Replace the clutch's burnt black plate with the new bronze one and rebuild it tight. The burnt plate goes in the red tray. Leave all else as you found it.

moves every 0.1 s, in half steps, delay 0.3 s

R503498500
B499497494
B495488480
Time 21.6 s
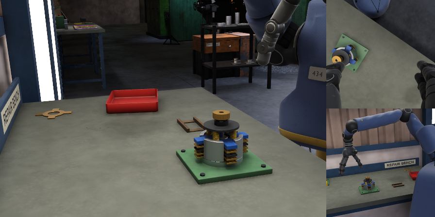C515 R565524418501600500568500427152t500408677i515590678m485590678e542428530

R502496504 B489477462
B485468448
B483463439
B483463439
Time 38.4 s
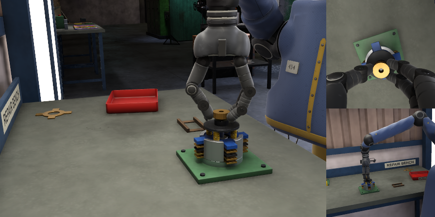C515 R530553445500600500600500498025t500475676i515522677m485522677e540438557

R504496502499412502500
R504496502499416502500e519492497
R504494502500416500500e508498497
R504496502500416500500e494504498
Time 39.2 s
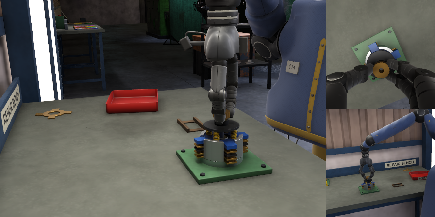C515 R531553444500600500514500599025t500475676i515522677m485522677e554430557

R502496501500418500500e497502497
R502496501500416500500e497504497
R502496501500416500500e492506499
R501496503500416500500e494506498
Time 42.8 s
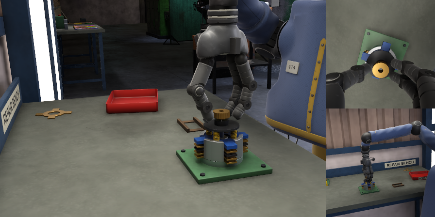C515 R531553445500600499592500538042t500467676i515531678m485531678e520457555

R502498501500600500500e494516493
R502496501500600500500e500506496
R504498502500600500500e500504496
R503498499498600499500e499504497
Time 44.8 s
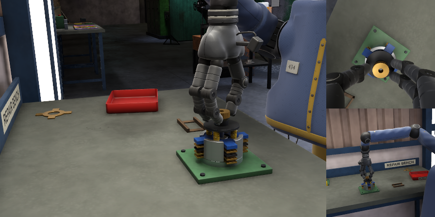C515 R531553445500600500428500431042t500467676i515531678m485531678e516463553

Rt500502499i500499499m500500499e514482502
R501500498500492500500t500509496i500495497m500496498e514482502
R500500500500474500500t500516493i500491495m500491496e514482502
R502498501499450502500t500517493i500490496
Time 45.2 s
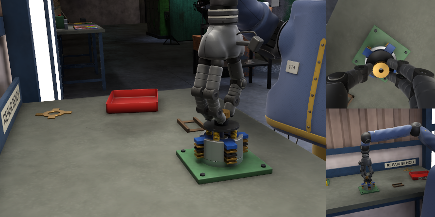C515 R531553445500600500429500429027t500474678i515522679m485523679e520458554

R502496501499424502500t500519493i500488496m500489496
R501496498500404500500
R501496498500394500500e528472501
R503496499500392500500
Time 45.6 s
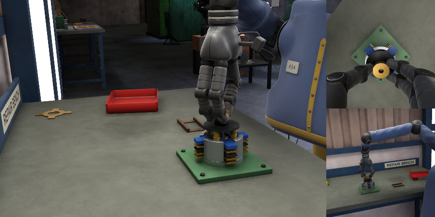C515 R531553445500600500449500414025t500475676i515522677m485522677e522455555

R503496499500390500500e536464502
R503496499502388501500
R503496499499388502500
R503496497500388500500e540468501
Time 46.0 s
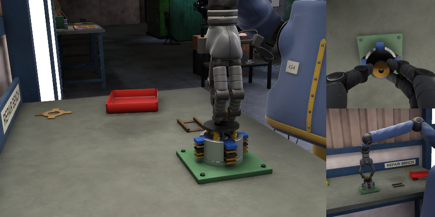C515 R531553445500600500521500402025t500475676i515521677m485522677e527449556

R503496499500386500500
R505496498499384502500
R505496498499382502500e550468499
R504494500500382500500
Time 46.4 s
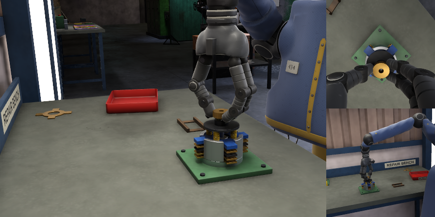C515 R530553445500600500591500458025t500475676i515521677m485522677e538439557

R504494500502390501500
R504496500500402500500
R504494500499410502500
R504494500500414500500e519492495
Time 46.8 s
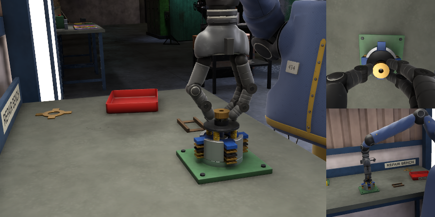C515 R530553445500600500592500539025t500475676i515521677m485522677e548433557

R504496500500416500500e510496496
R504496500500418500500e496502498
R504494502500418500500e498502499
R504496502500416500500e494504500
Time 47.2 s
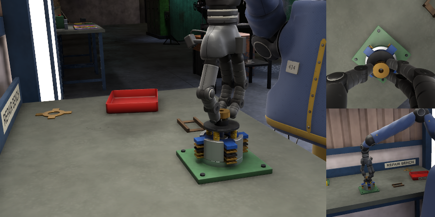C515 R530553444500600500551500586025t500475676i515522677m485522677e554430557

R504496502500416500500e491506501
R504496502500416500500e494504500
R504496502500416500500e499502497
R504494502499416502500e496502498
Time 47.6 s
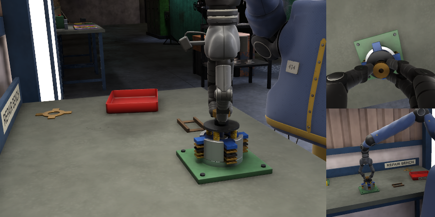C515 R531553444500600500493500600025t500475676i515522678m485522677e554430557

R504496502499416502500e490506498
R502496501500418500500e494506498
R502496501500418500500e495506496
R502496501500416500500e497504497
